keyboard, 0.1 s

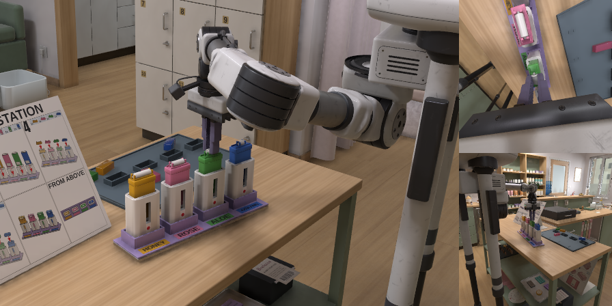R -15 527 1269, 0 100 0, -68 0 74, 11. Base. Camera 702, 2 39 92, 100 -5 0

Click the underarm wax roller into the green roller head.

> x11
